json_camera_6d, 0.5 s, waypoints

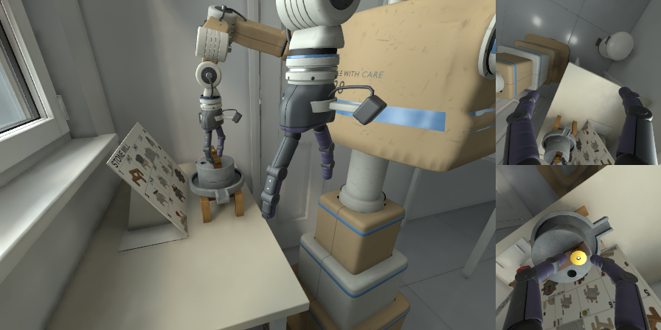R -99 -28 698, 2 90 44, -30 42 -86, 37, tips 0 -27 146, 0 27 146. L 81 33 334, 3 91 42, -74 31 -60, 126, tips 0 73 146, 0 -72 147. Base. Camera 469, -3 -91 -42
{"right": {"position": [-0.099, -0.028, 0.698], "rotation": [0.953, 0.112, -0.281, -0.302, 0.421, -0.855], "gripper": 0.037, "thumb": [0.000, -0.027, 0.146], "index": [0.000, 0.027, 0.146]}, "left": {"position": [0.081, 0.033, 0.334], "rotation": [0.677, 0.288, -0.677, -0.735, 0.307, -0.604], "gripper": 0.126, "thumb": [0.000, 0.073, 0.146], "index": [0.000, -0.072, 0.147]}, "base": [0.000, 0.000, 0.000]}

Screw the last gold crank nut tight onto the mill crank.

{"right": {"position": [-0.100, -0.030, 0.697], "rotation": [0.697, -0.309, 0.647, 0.717, 0.286, -0.636], "gripper": 0.038, "thumb": [0.000, -0.027, 0.146], "index": [0.000, 0.027, 0.146]}, "left": {"position": [0.081, 0.033, 0.334], "rotation": [0.677, 0.288, -0.678, -0.735, 0.306, -0.605], "gripper": 0.126, "thumb": [0.000, 0.074, 0.146], "index": [0.000, -0.073, 0.147]}, "base": [0.000, 0.000, 0.000]}
